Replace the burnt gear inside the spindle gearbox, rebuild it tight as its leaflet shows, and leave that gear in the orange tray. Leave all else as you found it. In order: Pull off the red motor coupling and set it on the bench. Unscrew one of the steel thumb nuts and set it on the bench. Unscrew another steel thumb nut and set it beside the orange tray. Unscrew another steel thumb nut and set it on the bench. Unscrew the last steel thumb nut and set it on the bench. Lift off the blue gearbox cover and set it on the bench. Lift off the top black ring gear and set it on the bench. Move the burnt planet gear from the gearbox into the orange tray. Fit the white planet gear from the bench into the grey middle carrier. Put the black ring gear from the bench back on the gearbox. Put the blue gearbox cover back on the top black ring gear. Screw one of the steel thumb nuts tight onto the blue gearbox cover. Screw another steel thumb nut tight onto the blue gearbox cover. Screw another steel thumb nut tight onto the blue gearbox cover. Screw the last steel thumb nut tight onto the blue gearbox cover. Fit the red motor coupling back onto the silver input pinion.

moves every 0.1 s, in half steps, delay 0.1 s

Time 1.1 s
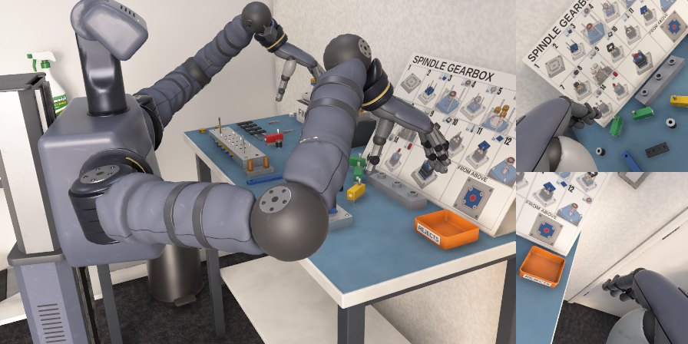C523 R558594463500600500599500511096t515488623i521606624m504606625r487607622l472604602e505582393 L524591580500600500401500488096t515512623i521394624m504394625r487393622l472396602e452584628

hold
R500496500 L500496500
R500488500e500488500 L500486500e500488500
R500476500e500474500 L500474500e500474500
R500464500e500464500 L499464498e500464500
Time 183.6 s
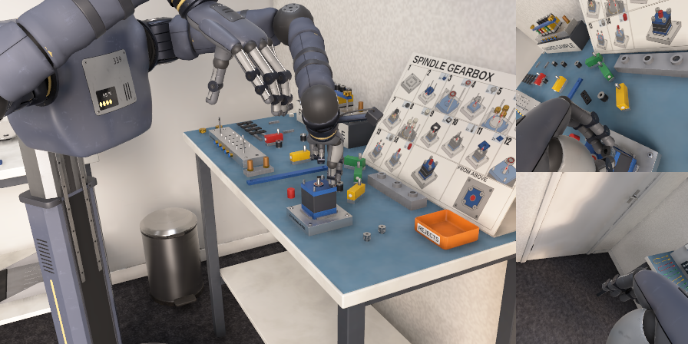C523 R494553430500600500587500451096t515488623i521606624m504606625r487607622l472604602e410541405 L535621517500600500476500403007t514465624i524443625m507442625r490457556l478459551e519546565

L498492501500518500500t500501500i500499500m500499500
L500492500500536500500t500502500i500498500m500497500
L500496500500566500500t500503500i500497500m500497500
L498498501500592500500t500502500e502470547
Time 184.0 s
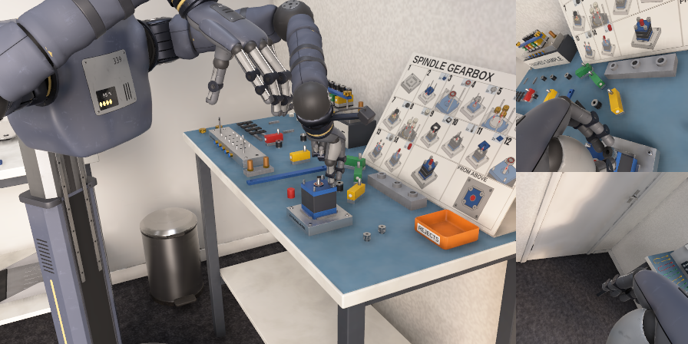C523 R494553430500600500587500451096t515488623i521606624m504606625r487607622l472604602e410541405 L535620517500600500455500411012t514467624i524441625m507440625r490457556l478459551e519544567

L499498503498604501500m500499500
L499500503498608501500i500498500m500498500r500501504l500500503e498474573
L498502501500608500500r500501503l500501503
L498500501500608500500t501501500r500502506l501502506e491484591
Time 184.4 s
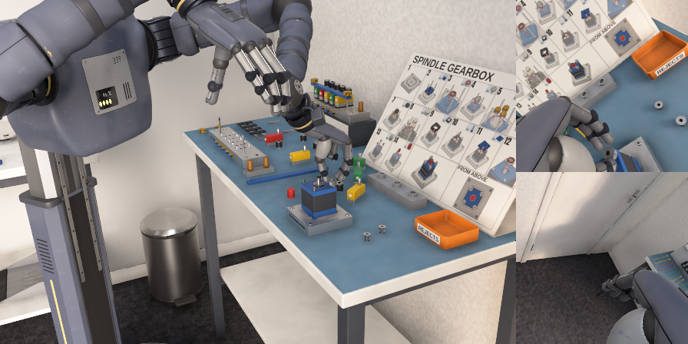C523 R494553430500600500587500451096t515488623i521606624m504606625r487607622l472604602e410541405 L535620517499600500405500470016t514468624i524438626m507438626r490458558l478459553e519538579

L498500501498608501500r500501504e486510608
L498500501498606501500l500500503
L500500504498598501500r500500502l500500502
L502500503498592501500r500500502e479494563
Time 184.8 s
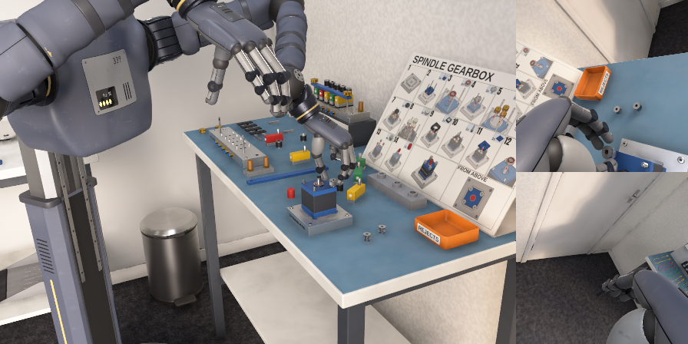C523 R494553430500600500587500451096t515488623i521606624m504606625r487607622l472604602e410541405 L535620517500600501413499549017t515469624i524437626m507437626r490459562l478460558e516539601

L500500500498580501500r500500502
L502498499497560502500r500500502l501500501
L504500500497548502500e494476501
L503500501498546501500e498484497
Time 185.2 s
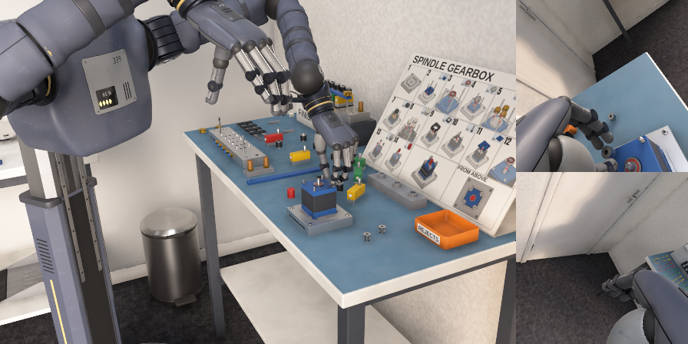C523 R494553430500600500587500451096t515488623i521606624m504606625r487607622l472604602e410541405 L534620517499600501451499587017t515469624i524437626m507437626r490459565l479461559e513536609

L503498501500546500500e501516506
L503500501500548500500e503546517
L501502502499552498500e504558514
L501500502500552500500
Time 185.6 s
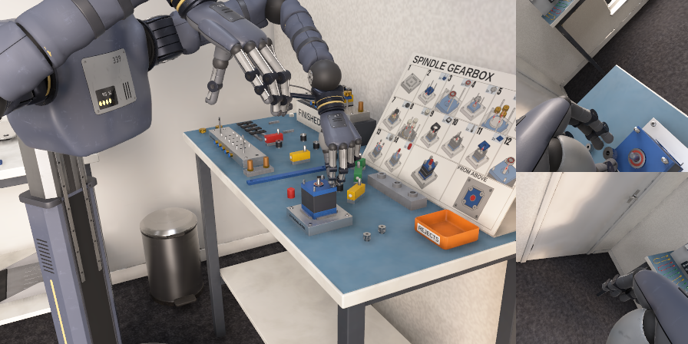C523 R494553430500600500587500451096t515488623i521606624m504606625r487607622l472604602e410541405 L535620517500600501485499599017t515469624i524437626m507437626r490459566l479461559e513539611

L500500500500552500500
L499500498500566500500
L499500498500582500500
L500500500498592501500e522530439
